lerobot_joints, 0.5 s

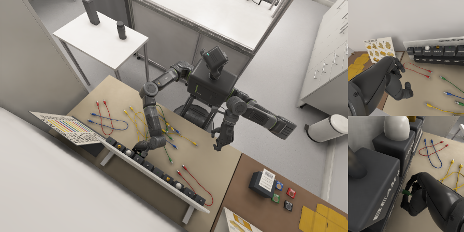R joints 112 14 -112 66 -106 88 -27, 689 -151 40, 43 14 -89, -1 -99 -16, 3, tips 17 34 106, 20 61 108, 7 44 69, -10 41 61, -21 39 55. L joints 144 44 -88 108 -89 102 -79, 470 176 325, 16 -23 -96, -82 -57 0, 19, tips 17 -23 106, 17 -70 107, 6 -44 74, -10 -40 66, -21 -39 59. Torso joints 173. Base. Camera 820 72 1105, -42 -16 -89, -51 85 9
{"right_j1.pos": 112.0, "right_j2.pos": 13.7, "right_j3.pos": -111.6, "right_j4.pos": 65.8, "right_j5.pos": -106.5, "right_j6.pos": 88.0, "right_j7.pos": -26.6, "right_grip.pos": 4, "right_thumb_x.pos": 17.3, "right_thumb_y.pos": 33.9, "right_thumb_z.pos": 105.6, "right_index_x.pos": 19.8, "right_index_y.pos": 60.9, "right_index_z.pos": 107.6, "right_middle_x.pos": 6.5, "right_middle_y.pos": 43.7, "right_middle_z.pos": 69.1, "right_ring_x.pos": -9.8, "right_ring_y.pos": 41.0, "right_ring_z.pos": 61.4, "right_little_x.pos": -21.4, "right_little_y.pos": 39.3, "right_little_z.pos": 55.4, "left_j1.pos": 144.2, "left_j2.pos": 43.6, "left_j3.pos": -88.2, "left_j4.pos": 107.6, "left_j5.pos": -89.0, "left_j6.pos": 102.3, "left_j7.pos": -79.4, "left_grip.pos": 19, "left_thumb_x.pos": 16.9, "left_thumb_y.pos": -23.3, "left_thumb_z.pos": 106.2, "left_index_x.pos": 16.9, "left_index_y.pos": -70.4, "left_index_z.pos": 107.3, "left_middle_x.pos": 6.3, "left_middle_y.pos": -43.7, "left_middle_z.pos": 74.0, "left_ring_x.pos": -9.8, "left_ring_y.pos": -40.0, "left_ring_z.pos": 65.9, "left_little_x.pos": -21.0, "left_little_y.pos": -38.9, "left_little_z.pos": 59.5, "t1.pos": 173.4, "forward.pos": 0.0, "left.pos": 0.0, "turn_left.pos": 0.0}

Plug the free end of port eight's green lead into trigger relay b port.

{"right_j1.pos": 117.5, "right_j2.pos": 19.7, "right_j3.pos": -110.8, "right_j4.pos": 80.5, "right_j5.pos": -106.4, "right_j6.pos": 90.9, "right_j7.pos": -24.1, "right_grip.pos": 13, "right_thumb_x.pos": 17.5, "right_thumb_y.pos": 27.2, "right_thumb_z.pos": 106.3, "right_index_x.pos": 17.5, "right_index_y.pos": 66.4, "right_index_z.pos": 107.5, "right_middle_x.pos": 6.5, "right_middle_y.pos": 43.7, "right_middle_z.pos": 74.1, "right_ring_x.pos": -9.8, "right_ring_y.pos": 40.0, "right_ring_z.pos": 66.4, "right_little_x.pos": -21.4, "right_little_y.pos": 39.2, "right_little_z.pos": 58.3, "left_j1.pos": 144.4, "left_j2.pos": 43.7, "left_j3.pos": -88.1, "left_j4.pos": 107.9, "left_j5.pos": -88.9, "left_j6.pos": 102.5, "left_j7.pos": -79.2, "left_grip.pos": 20, "left_thumb_x.pos": 16.8, "left_thumb_y.pos": -23.3, "left_thumb_z.pos": 106.2, "left_index_x.pos": 16.5, "left_index_y.pos": -71.0, "left_index_z.pos": 107.3, "left_middle_x.pos": 6.3, "left_middle_y.pos": -43.7, "left_middle_z.pos": 73.8, "left_ring_x.pos": -9.9, "left_ring_y.pos": -40.0, "left_ring_z.pos": 65.9, "left_little_x.pos": -20.7, "left_little_y.pos": -38.9, "left_little_z.pos": 59.4, "t1.pos": 173.5, "forward.pos": 0.0, "left.pos": 0.0, "turn_left.pos": 0.0}
